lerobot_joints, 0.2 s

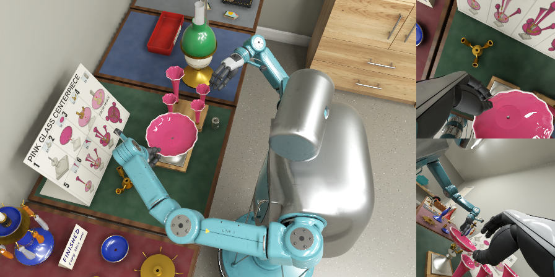R joints -10 26 58 117 121 -89 -55, 319 -369 225, 48 60 -64, 41 50 77, 40, tips 15 19 124, 24 74 125, 6 74 125. L joints 83 -3 -71 51 91 -87 111, 503 -117 146, -46 -77 -44, -20 -39 90, 0, tips 15 -45 123, 23 -58 125, 6 -58 124. Torso joints 288. Base. Camera 307 537 1308, 2 -53 -85, -100 -9 4
{"right_j1.pos": -9.5, "right_j2.pos": 25.8, "right_j3.pos": 57.7, "right_j4.pos": 117.5, "right_j5.pos": 120.8, "right_j6.pos": -88.7, "right_j7.pos": -55.3, "right_grip.pos": 42, "right_thumb_x.pos": 15.4, "right_thumb_y.pos": 19.2, "right_thumb_z.pos": 124.1, "right_index_x.pos": 23.8, "right_index_y.pos": 74.3, "right_index_z.pos": 125.1, "right_middle_x.pos": 6.3, "right_middle_y.pos": 74.3, "right_middle_z.pos": 125.0, "left_j1.pos": 82.5, "left_j2.pos": -2.9, "left_j3.pos": -71.3, "left_j4.pos": 51.3, "left_j5.pos": 91.4, "left_j6.pos": -86.5, "left_j7.pos": 111.5, "left_grip.pos": 0, "left_thumb_x.pos": 14.9, "left_thumb_y.pos": -44.6, "left_thumb_z.pos": 123.1, "left_index_x.pos": 23.4, "left_index_y.pos": -58.0, "left_index_z.pos": 125.0, "left_middle_x.pos": 5.9, "left_middle_y.pos": -58.1, "left_middle_z.pos": 124.4, "t1.pos": 287.9, "forward.pos": 0.0, "left.pos": 0.0, "turn_left.pos": 0.0}

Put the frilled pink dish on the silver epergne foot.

{"right_j1.pos": -9.6, "right_j2.pos": 25.7, "right_j3.pos": 57.7, "right_j4.pos": 117.5, "right_j5.pos": 120.8, "right_j6.pos": -88.7, "right_j7.pos": -55.3, "right_grip.pos": 42, "right_thumb_x.pos": 15.4, "right_thumb_y.pos": 18.8, "right_thumb_z.pos": 124.2, "right_index_x.pos": 23.8, "right_index_y.pos": 74.3, "right_index_z.pos": 125.1, "right_middle_x.pos": 6.3, "right_middle_y.pos": 74.7, "right_middle_z.pos": 125.1, "left_j1.pos": 82.7, "left_j2.pos": -2.5, "left_j3.pos": -73.1, "left_j4.pos": 51.0, "left_j5.pos": 93.0, "left_j6.pos": -85.1, "left_j7.pos": 110.8, "left_grip.pos": 0, "left_thumb_x.pos": 16.9, "left_thumb_y.pos": -65.5, "left_thumb_z.pos": 113.1, "left_index_x.pos": 21.3, "left_index_y.pos": -46.3, "left_index_z.pos": 120.2, "left_middle_x.pos": 5.4, "left_middle_y.pos": -47.7, "left_middle_z.pos": 119.8, "t1.pos": 288.7, "forward.pos": 0.0, "left.pos": 0.0, "turn_left.pos": 0.0}
